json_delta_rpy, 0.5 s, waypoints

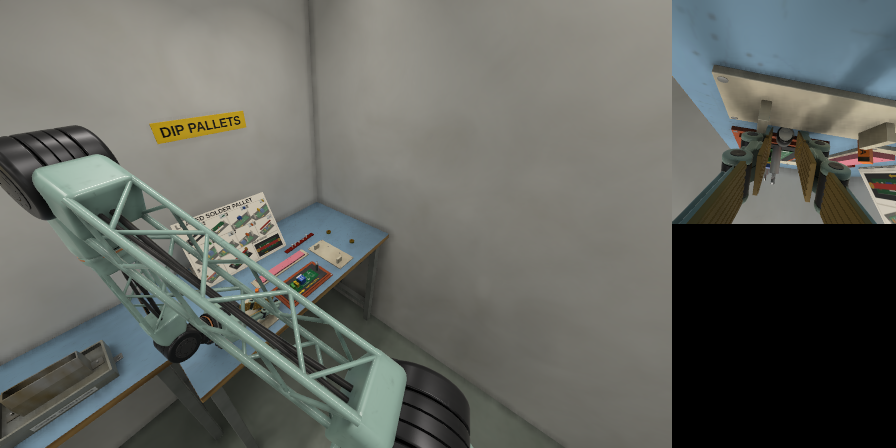R 619 -133 26, 10 -87 -49, 99 11 0, 30. Base. Camera 38 144 804, 55 -62 -56, -75 -66 0

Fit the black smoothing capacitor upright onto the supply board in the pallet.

{"arm": {"position": {"x": 0.0, "y": 0.0, "z": -0.9}, "rotation": {"roll": 0.1, "pitch": 0.1, "yaw": 0.0}, "grip": 0.09}, "base": {"forward": 0.0, "left": 0.4, "turn_left": 0.0}}
